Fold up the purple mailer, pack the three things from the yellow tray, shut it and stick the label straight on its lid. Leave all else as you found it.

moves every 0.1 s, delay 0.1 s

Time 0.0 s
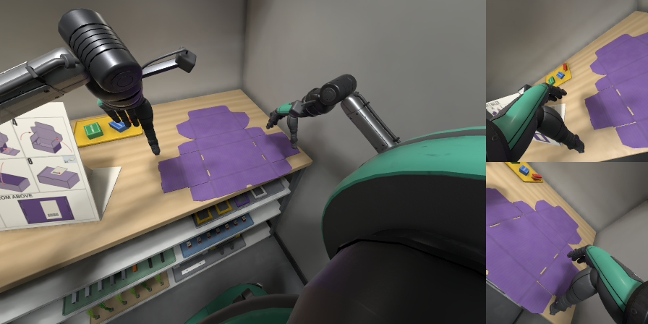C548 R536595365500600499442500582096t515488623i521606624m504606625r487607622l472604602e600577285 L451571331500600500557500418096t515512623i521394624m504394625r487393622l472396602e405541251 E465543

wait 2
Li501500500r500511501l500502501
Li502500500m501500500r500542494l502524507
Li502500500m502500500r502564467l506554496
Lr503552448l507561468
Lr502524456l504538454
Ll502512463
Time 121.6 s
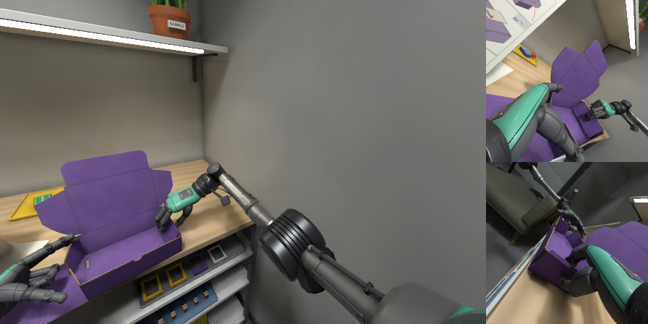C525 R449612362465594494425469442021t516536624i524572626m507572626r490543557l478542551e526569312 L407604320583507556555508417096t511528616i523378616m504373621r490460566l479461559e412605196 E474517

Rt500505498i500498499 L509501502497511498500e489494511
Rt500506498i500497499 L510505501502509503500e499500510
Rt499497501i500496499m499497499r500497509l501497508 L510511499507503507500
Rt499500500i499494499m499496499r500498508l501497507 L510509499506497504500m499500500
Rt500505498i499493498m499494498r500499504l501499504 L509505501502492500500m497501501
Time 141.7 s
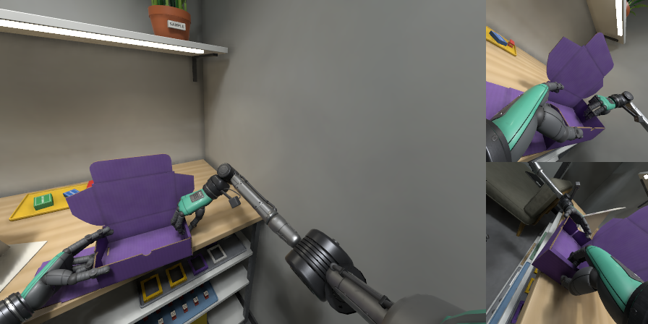C525 R462613361479598500414481452007t516541623i523562625m506563624r490543557l479542552e541580311 L421608329590507544543515411096t521492626i523377616m503373621r490460566l479461559e414606208 E474517

R500509500
R500514500
hold
hold
hold
R501516500
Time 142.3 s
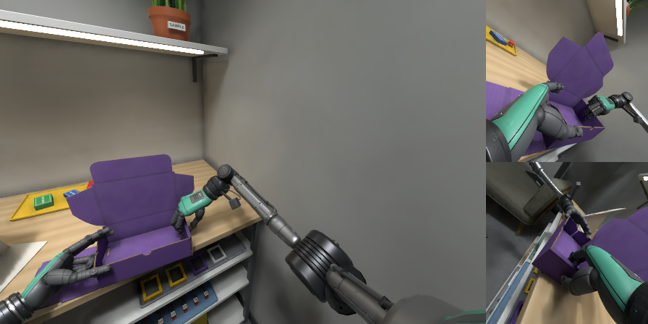C525 R461614362478597501415481452007t516541623i523562625m506563624r490543557l479542552e541580311 L420608330590507544543515411096t521491627i523377616m503374622r490460566l479461559e414606208 E474517

R501519500
Rt500503499
R501519500 Lm501500498
Lt500501499m502497496
Lt500503499m502495495
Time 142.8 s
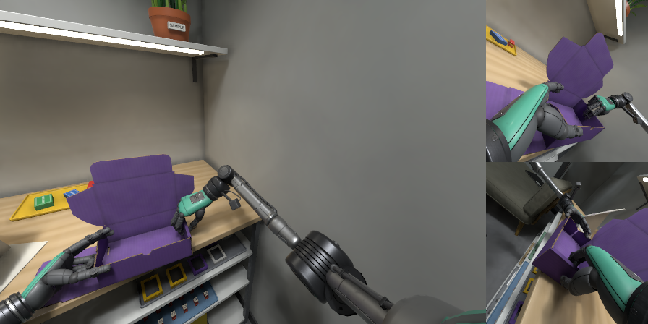C525 R461614362477597502415481451007t516540623i523562625m506562624r490543557l479542552e541581312 L420608330590507544543515411096t521490627i523377616m504374621r490460566l479461559e414606209 E474517

Lt499504499m500496496
Lm498499499
Lm496503503
L499501503499500500500m495505505
Lm495505505
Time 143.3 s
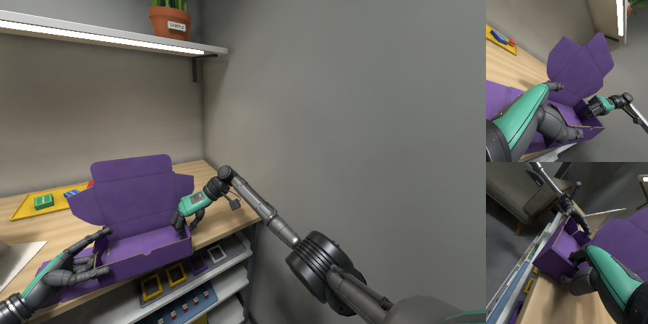C525 R461614362477597502415481451007t516540623i523562625m506562624r490543557l479542552e541581311 L420608330589507544543514411096t521494626i523377616m504371619r490460566l479461559e414606208 E474517

Lm496506505
Lm497506504
Lm498506502
Lm499501499
R501517500 L500502501t494502499i501523509m503529502
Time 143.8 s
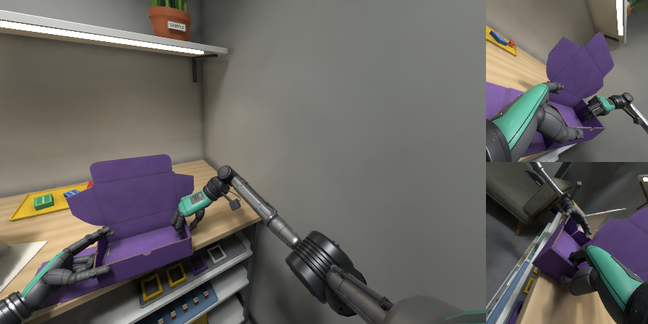C525 R461614362477597502415481451007t516540623i523562625m506562624r490543557l479542552e541581311 L420607330589508544543515411096t521494626i523377616m503377623r490460566l479461559e414606208 E474517

R500512500 L500494498t494503499i501532510m503541500
R499506500 L499485496m503541498
R498500500 L497484496m501513499
R497496500 L494488495499500501500m500496502
R497495500 L490491494493502511500m500491503
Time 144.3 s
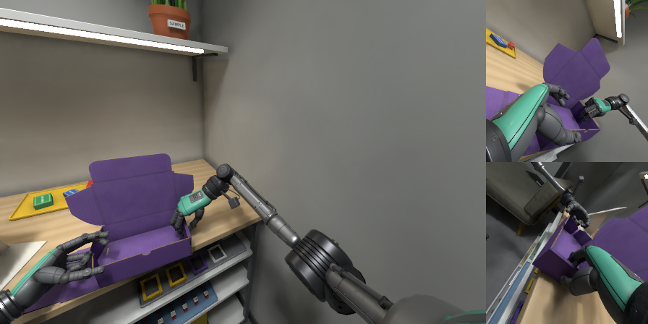C525 R461614361479598500414482452007t515540623i523562625m506562624r490543557l479542552e541580311 L420602327589508544543513411069t515497625i524409626m507417624r490460566l479461559e412605204 E474517

Ri500498500 L487493494486504521500m500494501
L483495493482504526500
L480497493482504527500
L479499495483504527500
L479501499483503527500
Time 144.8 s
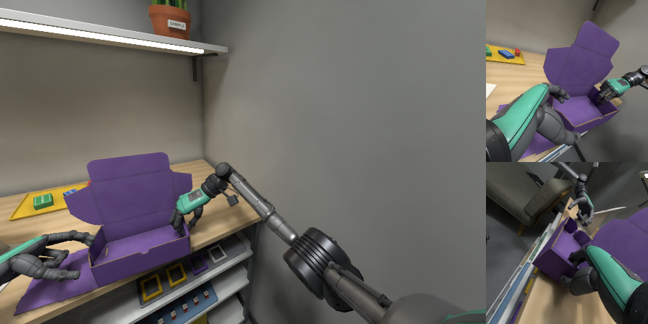C525 R461613361480598500414482452007t515540623i524562625m506563624r490543557l479542552e540579311 L411601323579553530533504406073t515497625i524409626m507409625r490460566l479461559e394588202 E474517

L475504506484502528500
L470507514485502529500
L469510521485503530500
L470512524485503530500
L477514523486502530500
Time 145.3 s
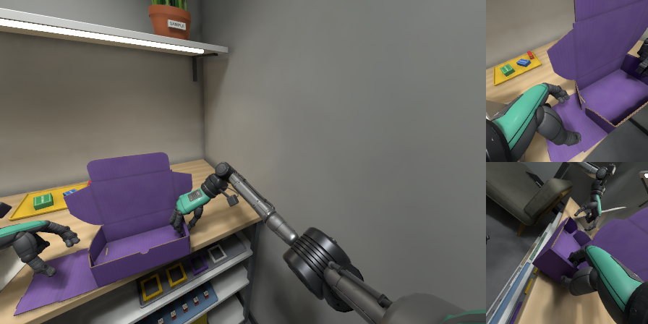C525 R461613361480598500414482452007t515540623i524562625m506563624r490543557l479542552e540579311 L395606329540591504529491405073t515497625i524409626m507409625r490460566l479461559e388575217 E474517

L485515521487502528500
L492515516492502518500
Ri499497499 L496516511
L498518507
L500518506
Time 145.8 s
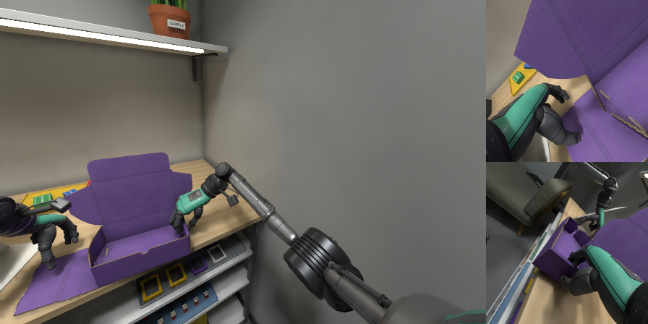C525 R461613361480598499414482452007t515540623i523562625m506563624r490543557l479542552e540579311 L386614337509599488530486406073t515497625i524409626m507409625r490460566l479461559e393571234 E474517

L501511503
hold
L500500500
hold
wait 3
L501499499
